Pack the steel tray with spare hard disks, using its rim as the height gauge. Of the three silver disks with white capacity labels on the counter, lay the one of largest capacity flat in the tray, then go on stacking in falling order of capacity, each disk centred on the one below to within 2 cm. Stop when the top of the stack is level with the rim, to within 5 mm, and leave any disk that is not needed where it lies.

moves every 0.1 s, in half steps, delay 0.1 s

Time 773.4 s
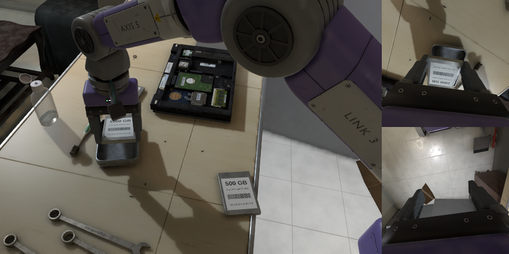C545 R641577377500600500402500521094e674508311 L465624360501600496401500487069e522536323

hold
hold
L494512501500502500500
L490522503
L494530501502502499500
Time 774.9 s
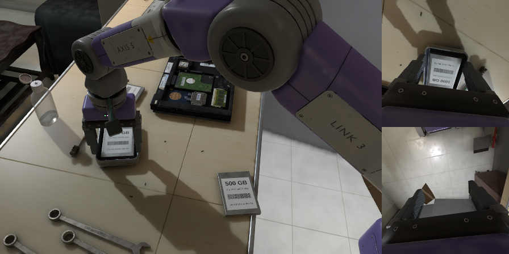C545 R641577377500600500402500521094e674508311 L464632361501600497401500489082e519541325

hold
L504486498500500500512
L511472494
L533462485
L556460473
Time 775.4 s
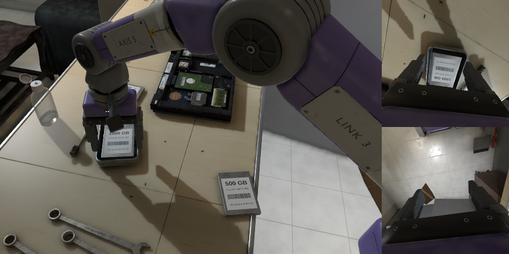C545 R641578377500600500402500521094e674508311 L469626359500600497401500489094e522535323

L573464466503500501500
L583474460
L588484458503500501500
L588490458504500500500
L591496458504500498500
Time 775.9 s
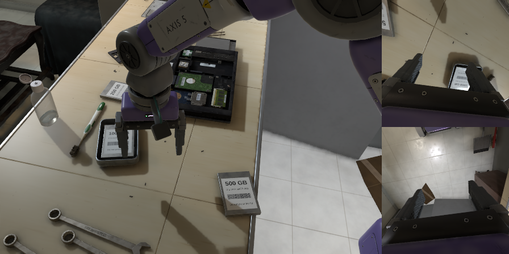C545 R641577377500600500402500521094e674508311 L489621349499600500401499489094e535515312

L591500458504500498500
L591504458504500500500
L590508457504500500500
L590514457504500498500
L589518459504500498500
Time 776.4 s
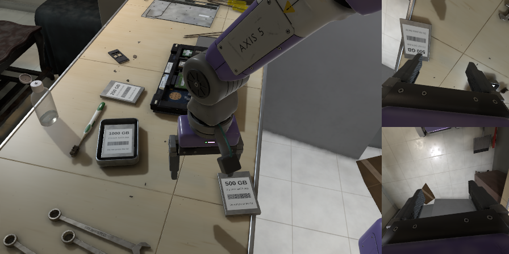C545 R641577377500600500402500521094e674508311 L514622337499600504401500489094e547505300

L581522464
L569526468502500499500
L549528476
L527526488
L511516494
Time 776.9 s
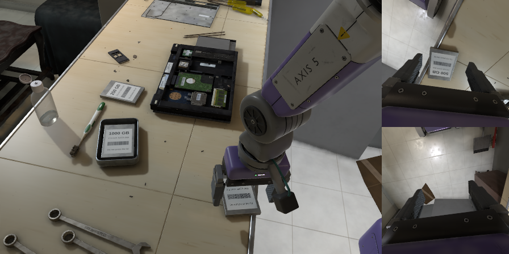C545 R641577377500600500402500521094e674508311 L529629329499600506401500489094e549504298

hold
hold
hold
L498512501
L498526501500500500488
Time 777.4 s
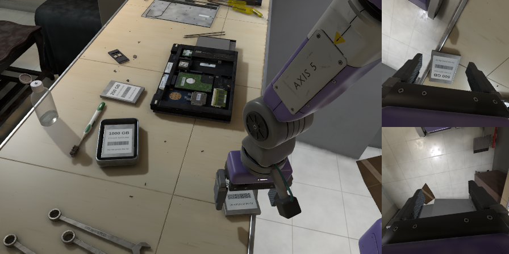C545 R641577377500600500402500521094e674508311 L530631329500600506401500489094e548505299

L498530501
L500526500
L500518500
L500510500
L500506500
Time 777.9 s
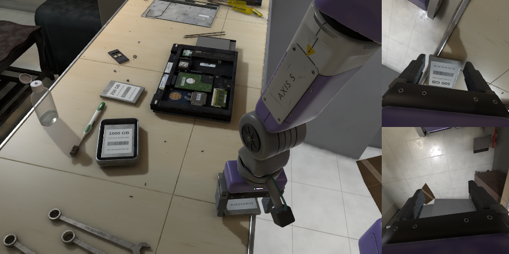C545 R641577377500600500402500521094e674508311 L530637329500600506401500489082e544508304

hold
hold
L500500500
L500500500500500500476
hold
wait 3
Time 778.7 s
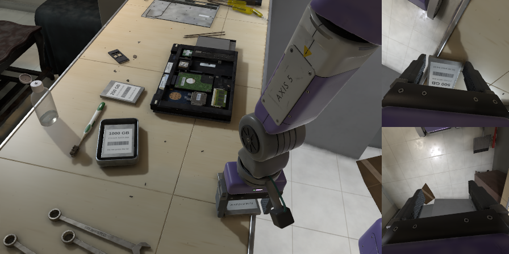C545 R641577377500600500402500521094e674508311 L530637329500600506401500489069e543508304

hold
hold
hold
L498484501
L493468504
L474450511
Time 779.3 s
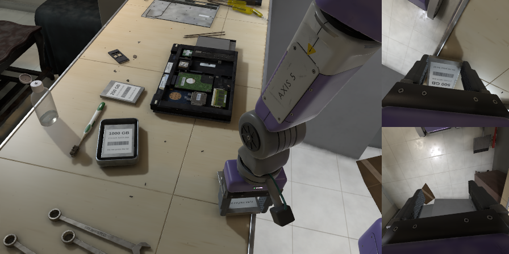C545 R641577377500600500402500521094e674508311 L529634329500600506401500489069e546506301

L457440521
L435442532498500501500
L420454538497500499500
L411466541497500499500
L409476542497500499500
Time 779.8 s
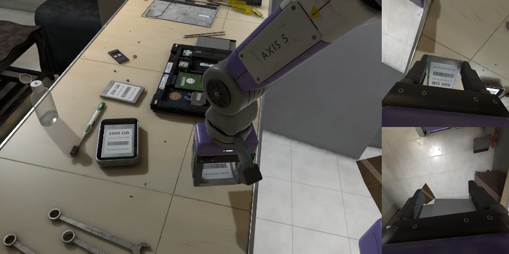C545 R641577377500600500402500521094e674508311 L511620338500600504401501489069e546506300

L407484542496500500500
L407490542e451538535
L405496543496498502500
L405502543496498502500
L406508545498500501500
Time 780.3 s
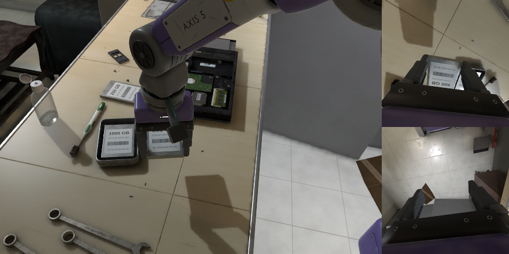C545 R641577377500600500402500521094e674508311 L483618351501600500401501489069e533517311

L407514542498500501500
L412522540498500501500
L424528536498500501500
L450530524
L473528512
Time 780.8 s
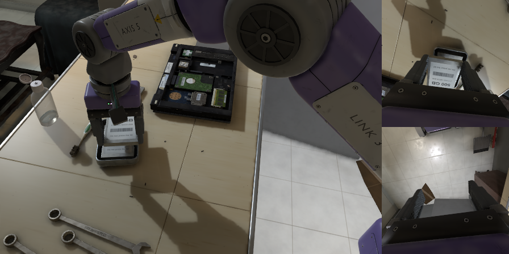C545 R641578377500600500402500521094e674508311 L465625360501600497401501489069e521536322

L490516503
L498504501
hold
hold
L500508500
L500518500
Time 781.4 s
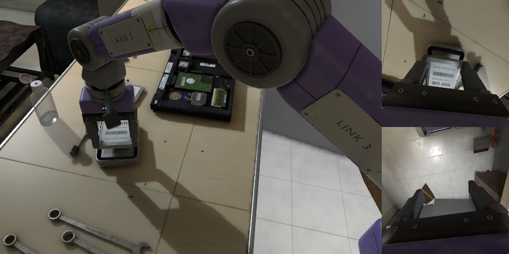C545 R641577377500600500402500521094e674508311 L464627361501600498401500489069e520538323

L500522500
L501518502
L502512499
L500506500
L500504500
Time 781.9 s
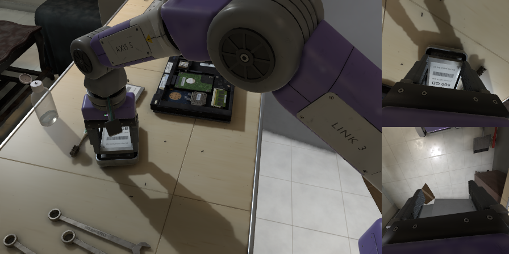C545 R641577377500600500402500521094e674508311 L464632361501600498401500489069e519540323

L500502500500500500513
hold
hold
hold
hold
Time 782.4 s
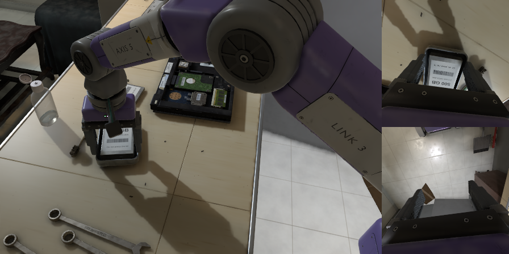C545 R641577377500600500402500521094e674508311 L464632361501600498401500489082e519540323

hold
L501486502500500500512
L502468499
L505444497
L511426494
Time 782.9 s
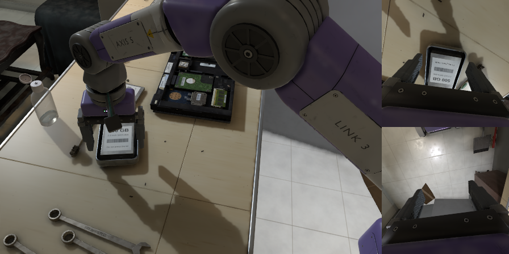C545 R641577377500600500402500521094e674508311 L465625360501600498401500489094e520537322

L515412490
L520406487
L526412484
L527424483
L524444485
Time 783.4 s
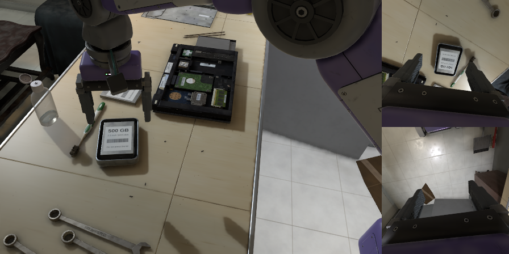C545 R641577377500600500402500521094e674508311 L470602357500600498401500489094e529523316

L518464491
L509484495
hold
hold
hold
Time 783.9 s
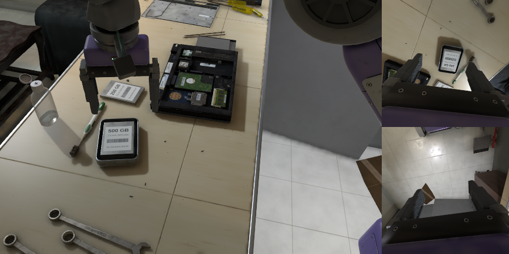C545 R641578377500600500402500521094e674508311 L473597355501600498401500489094e531520314

hold
hold
hold
hold
hold
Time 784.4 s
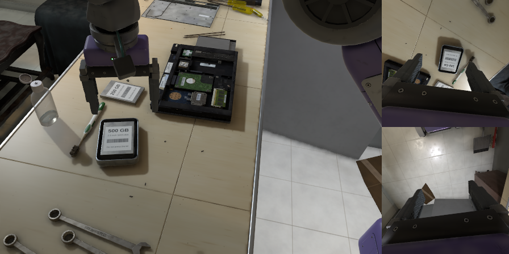C545 R641577377500600500402500521094e674508311 L473597355501600498401500489094e531520314

done
